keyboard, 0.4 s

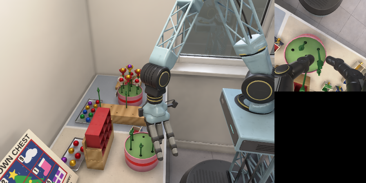R 73 617 603, 3 100 -9, 34 -9 -94, 28, tips 0 -27 175, 30 124 158, 0 24 178, -30 123 158. Base. Camera 786, 0 54 84, 100 0 0

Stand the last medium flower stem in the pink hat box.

> a3 r66 w7 e1
